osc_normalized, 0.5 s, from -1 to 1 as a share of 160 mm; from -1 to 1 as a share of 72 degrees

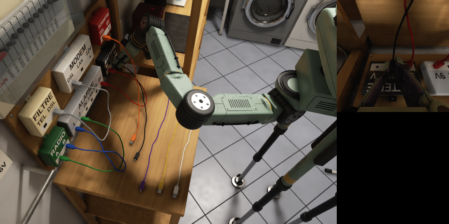R 885 -114 159, 58 1 -81, 0 100 1, 12. Base. Camera 540 638 873, 9 -60 -79, -97 -22 6

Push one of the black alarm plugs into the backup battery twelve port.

[0.023, -0.002, 0.000, 0.000, 0.000, 0.000, 1.00, 0.000, 0.000, 0.000]
